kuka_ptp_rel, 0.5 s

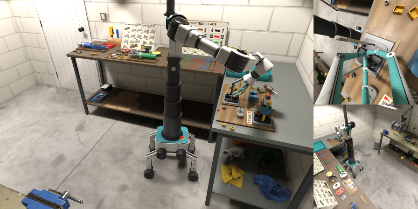R joints 72 41 -94 97 107 -82 78, 426 -123 898, -50 23 -84, 75 -36 -55, 5, tips 0 -5 198, 10 3 199, -10 4 199. Torso joints 478. Base. Camera 22 -1445 1658, -9 83 -54, 100 9 -2

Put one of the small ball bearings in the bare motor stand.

PTP_REL {A1 0.92, A2 0.56, A3 0.70, A4 1.21, A5 0.72, A6 -0.95, A7 0.96}
GRIP(8.0)
SET_thumb({thumb_x 0.0, thumb_y -4.5, thumb_z 1.3})
SET_index({index_x 1.7, index_y 2.9, index_z 1.8})
SET_middle({middle_x -2.0, middle_y 3.0, middle_z 1.5})
